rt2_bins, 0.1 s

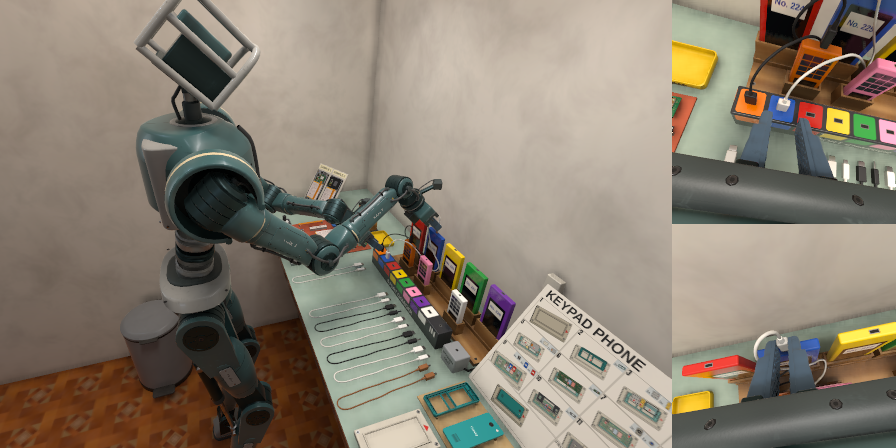R 681 -78 1019, 70 0 -71, -1 -100 -1, 11. L 526 5 925, 72 -2 -70, -1 -100 1, 26. Base. Camera 46 -884 1584, 30 81 -51, 94 -34 3

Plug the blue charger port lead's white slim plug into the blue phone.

0 127 127 124 128 129 128 254 128 128 128 128 128 128 195 128 128 128
